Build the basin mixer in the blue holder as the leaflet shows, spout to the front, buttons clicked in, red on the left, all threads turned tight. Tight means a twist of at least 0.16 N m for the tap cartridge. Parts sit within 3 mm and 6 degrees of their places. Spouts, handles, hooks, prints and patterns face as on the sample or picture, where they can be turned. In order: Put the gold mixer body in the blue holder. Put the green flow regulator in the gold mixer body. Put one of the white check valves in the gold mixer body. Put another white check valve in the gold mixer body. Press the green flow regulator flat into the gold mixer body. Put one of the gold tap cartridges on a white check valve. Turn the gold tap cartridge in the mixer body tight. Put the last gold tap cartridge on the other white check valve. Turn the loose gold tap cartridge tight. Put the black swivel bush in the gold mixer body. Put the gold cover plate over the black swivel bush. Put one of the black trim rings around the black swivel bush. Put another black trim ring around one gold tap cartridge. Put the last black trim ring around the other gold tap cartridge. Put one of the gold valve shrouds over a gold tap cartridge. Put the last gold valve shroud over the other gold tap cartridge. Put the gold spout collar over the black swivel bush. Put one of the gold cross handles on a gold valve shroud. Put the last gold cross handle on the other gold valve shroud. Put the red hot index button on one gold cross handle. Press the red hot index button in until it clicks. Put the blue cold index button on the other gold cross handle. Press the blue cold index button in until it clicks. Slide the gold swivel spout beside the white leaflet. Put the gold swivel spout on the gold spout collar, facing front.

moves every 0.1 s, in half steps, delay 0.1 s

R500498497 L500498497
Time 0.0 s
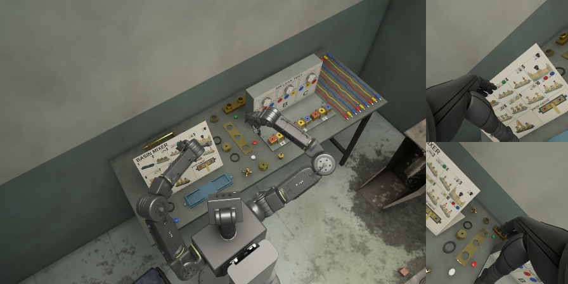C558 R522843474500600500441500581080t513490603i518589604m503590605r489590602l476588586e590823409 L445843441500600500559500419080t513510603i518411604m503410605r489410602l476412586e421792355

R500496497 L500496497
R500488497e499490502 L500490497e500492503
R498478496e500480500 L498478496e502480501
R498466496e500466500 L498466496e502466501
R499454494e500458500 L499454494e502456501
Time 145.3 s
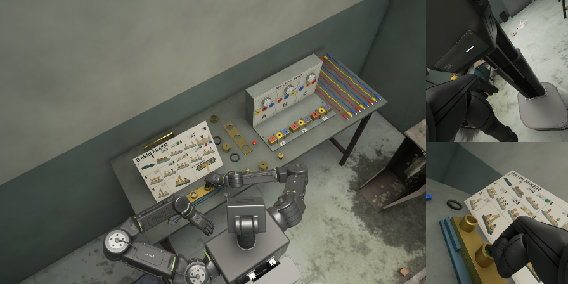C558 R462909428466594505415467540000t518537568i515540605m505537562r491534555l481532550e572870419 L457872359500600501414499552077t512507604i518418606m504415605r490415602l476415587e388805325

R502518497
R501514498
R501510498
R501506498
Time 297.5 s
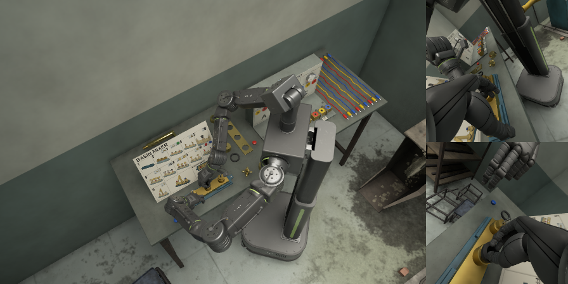C558 R460905428503600502413504450008t513529604i520549604m505550605r492534555l482533550e493838511 L449892393499600499427499431063t513499605i520423605m505423605r492466555l482467550e479816335

R503524502t500498500i501504502
R503524502
R503524502i501505502
Rm500503502
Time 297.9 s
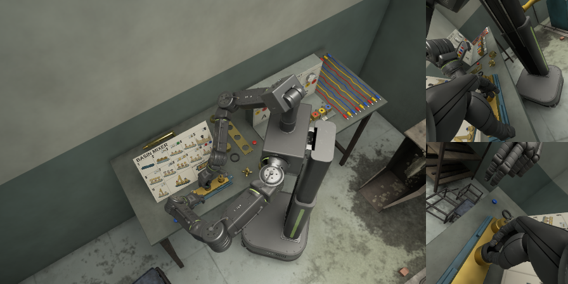C558 R460906428503600502413504450008t512528604i520548605m505550605r492534555l482533550e494839510 L449892393499600499427499431063t513499605i520423605m505423605r492466555l482467550e479816335

Ri501507502
hold
Ri501508502
Ri501509502m501504502
hold
Rt501498501i501510503 Le492482507
Le484466513
Ri502510503e502508497 Le481454518
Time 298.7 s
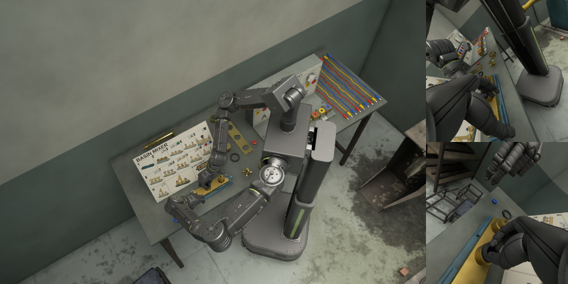C558 R460907428503600502413503450008t512528604i519548604m505550605r492534555l482533550e494840510 L449892393499600499427499431063t513499605i520423605m505423605r492466555l482467550e479815335

R502518504i502511503m500504503e502510497 Le481454521
Ri502512503m500505503e500502497 Le481454523
hold
Ri502513503
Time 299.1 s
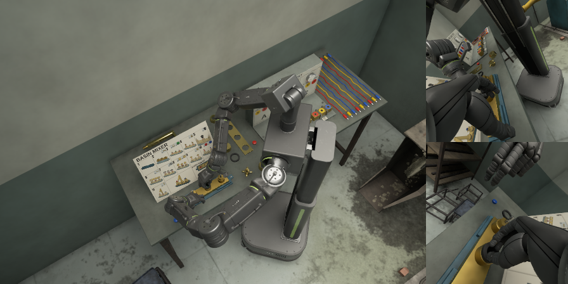C558 R460907428503600502414503450008t512528604i519548605m505550605r492534555l482533550e494840510 L449892393499600499427499431063t513499605i520423605m505423605r492466555l482467550e476807338

hold
Ri503514503
hold
Rt501498501i503515503m500506503
R502516504t501496501i503517503m500508503
R504498508t501489500i503524501m500515502
R505474517501500498500t501481499i503532499m500522501
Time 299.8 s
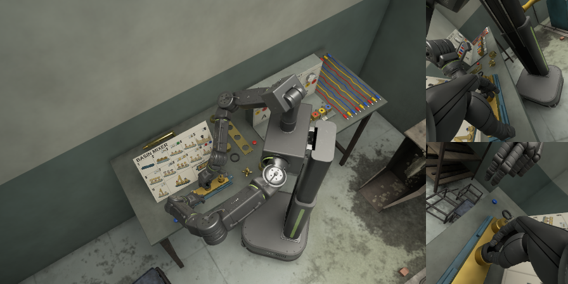C558 R460907428503600502414503450008t513528605i519548605m505550605r492534555l482533550e493839510 L449891393499600499427499431063t513499605i520423605m505423605r492466555l482467550e475805339

R509452540500496500500t500480499i502536496m500528499
R519436566500490500500t499483499i498516497m500521497
R529434595500486500500t499485500i498505500m500512499e524438601
R535436607500482500500t499486500i498501502m500507500e535432607
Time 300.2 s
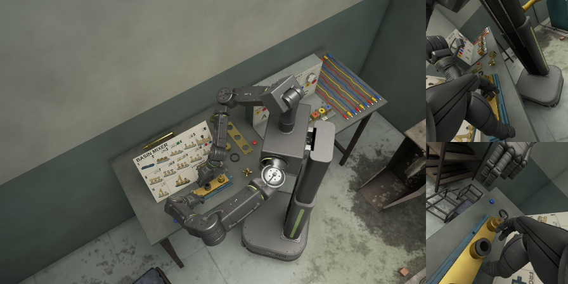C558 R461901434503600502415504448061t513507604i522584603m505578605r492534555l482533550e494835517 L449892393500600499427499431063t513499605i520423605m505423605r492466555l482467550e475805339

R534440614500480500500e548428613
R533444616500478500500e559426609
R533446616498476499500
R533446616498476499500i500499500
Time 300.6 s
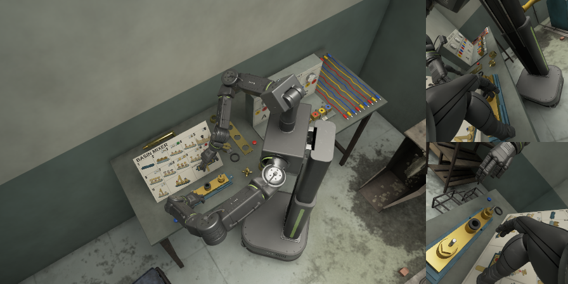C558 R466891450502600502420503440078t512494604i520586605m505585605r492534555l482533550e502823536 L449891393499600499427499431063t513499605i520423605m505423605r492466555l482467550e475805339

R533446616497476500500
R533446619499476502500
R533446619500476500500
R533446616500476500500e606430559
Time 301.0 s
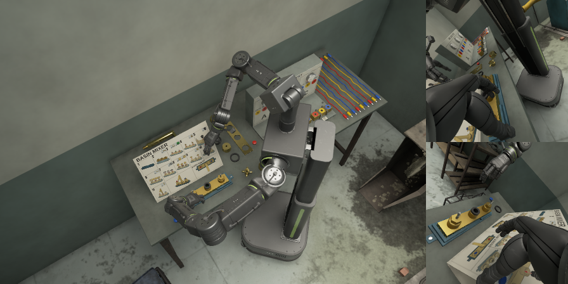C558 R471882470501600501429502430079t512493604i520585605m505585605r492534555l482533550e517811553 L449892393500600499427499431063t513499605i520423605m505423605r492466555l482467550e475805339

R533448616498478499500
R531450615498480499500
R531458615498482499500
R532466610500482500500
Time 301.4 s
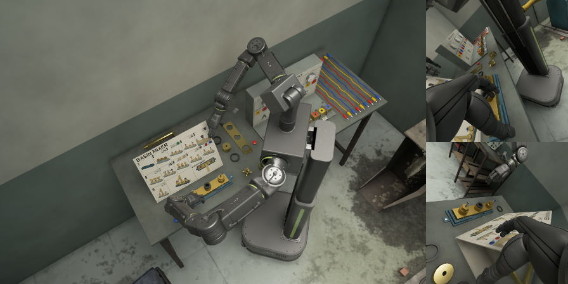C558 R476873492501600501440501420079t512493604i520585605m505585605r492534555l482533550e536802562 L449892393499600499427499431063t513499605i520423605m505423605r492466555l482467550e475805339

R524492586499486502500
R516516554500490500500
R507526523
hold
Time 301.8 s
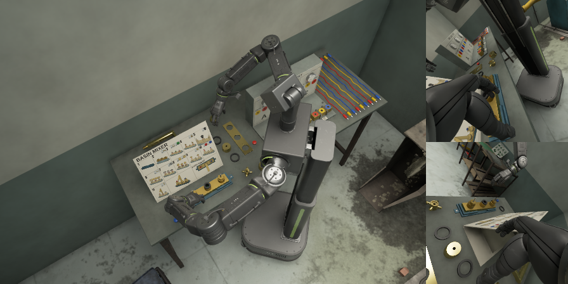C558 R481870508500600500448500415079t512493604i520585605m505585605r492534555l482533550e551805566 L449891393499600499427499431063t513499605i520423605m505423605r492466555l482467550e475805339

hold
hold
hold
hold
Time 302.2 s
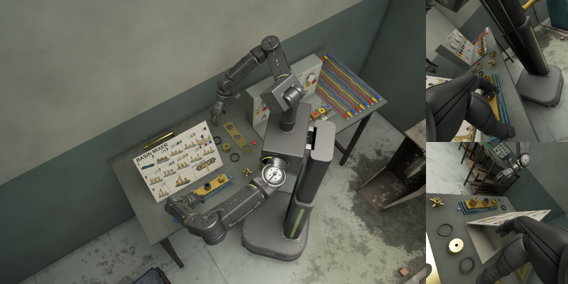C558 R481872509501600501448501414079t512493604i520585605m505585605r492534555l482533550e551805566 L449892393499600499427499431063t513499605i520423605m505423605r492466555l482467550e475805339

hold
hold
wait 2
R502498497 L503498505
L508492537499506502500
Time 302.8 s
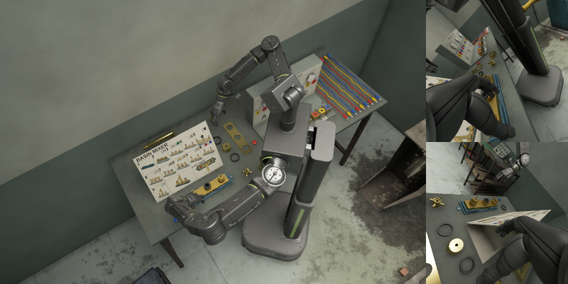C558 R481872509501600501448501414079t512493604i520585605m505585605r492534555l482533550e551805566 L449892393499600499427499431063t513499605i520423605m505423605r492466555l482467550e475805339

L524484598497514500500
L551472666496524502500
L588464716499530502500
L626458726503534500500
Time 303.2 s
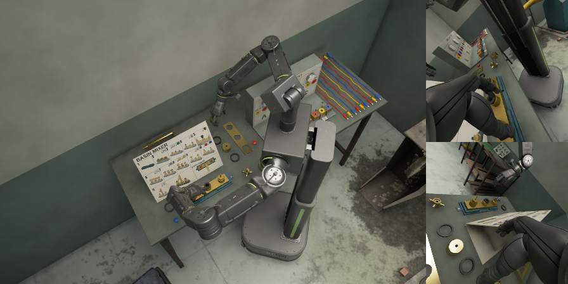C558 R481872508500600501448501414079t512493604i520585605m505585605r492534555l482533550e551805566 L452889406499600498423498436063t513499605i520423605m505423605r492466555l482467550e470804347

R503500502 L641458698505532497500e449502631
Re498498499 L624466640505524497500e467510596
L579478574e484512559
L537490527e494510521
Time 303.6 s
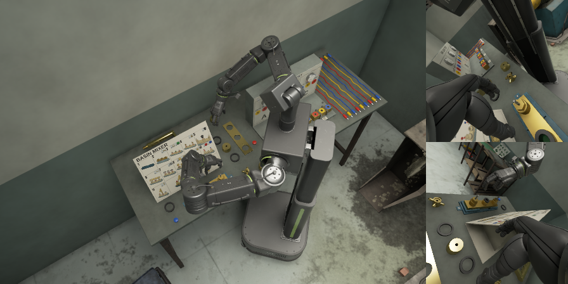C558 R481872509500600501448501414079t512493604i520585605m505585605r492534555l482533550e551806566 L473883441499600498412498452063t513499605i520423605m505423605r492466555l482467550e460803369

Le499506502
hold
L501500498501500498500
hold
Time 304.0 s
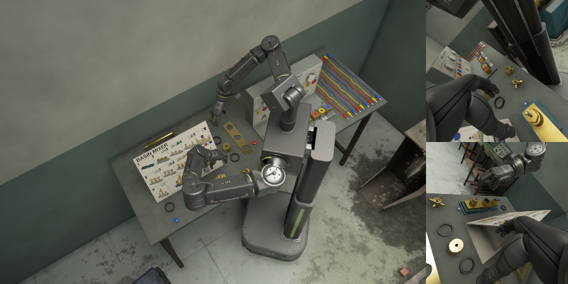C558 R481872508500600501448501414079t512493604i520585605m505585605r492534555l482533550e551805566 L477882445499600500412499453063t513499605i520423605m505423605r492466555l482467550e459804371

L500498500
L498498499
L496498499
L498500499
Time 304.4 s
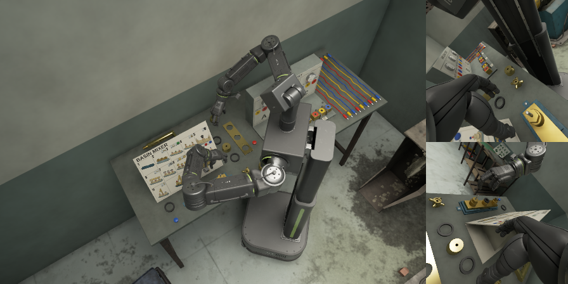C558 R481872509500600501448501414079t512493604i520585605m505585605r492534555l482533550e551805566 L477882445500600500412500453063t513499605i520423605m505423605r492466555l482467550e459804371

hold
hold
hold
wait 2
L501498496
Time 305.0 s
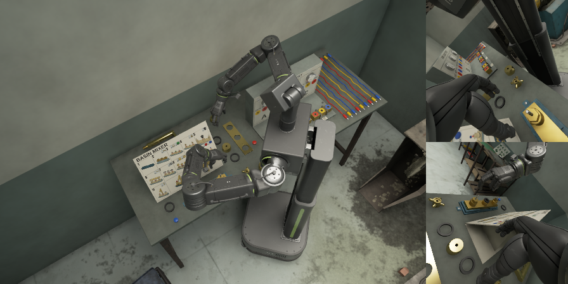C558 R481872509500600501448501414079t512493604i520585605m505585605r492534555l482533550e551805566 L476882445500600500412500453063t513499605i520423605m505423605r492466555l482467550e459805371

hold
hold
L502500497
L502500497
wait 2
R502504497e497506500 L502504497e500502503
R502516497e497518500 L501518498e500516503
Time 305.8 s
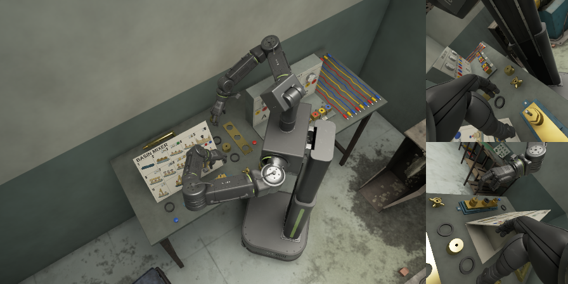C558 R481872509500600501448501414079t512493604i520585605m505585605r492534555l482533550e551805566 L476882445500600500412500453063t513499605i520423605m505423605r492466555l482467550e459805371

R502536497e497536500 L501536498e500536503
R501552498e496550499 L501554498e499554502
R501564498e494556501 L501564498e500560503
R501562498e496556499 L501562498e499562502
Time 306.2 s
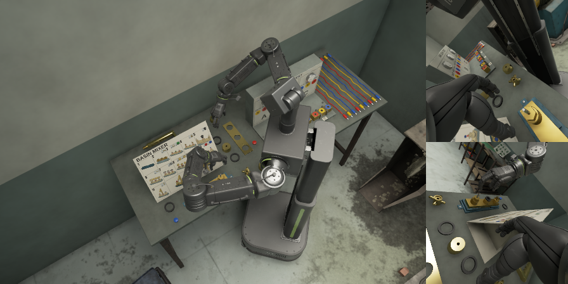C558 R481876509500600501448501414079t512493604i520585605m505585605r492534555l482533550e551810566 L476886445500600500412500453063t513499605i520423605m505423605r492466555l482467550e459809371

R501558498e497556500 L502558497e500560500
R501548498e500554500 L502548497e501554498
R502532497e502546501 L502534497e501540498
Re498528499
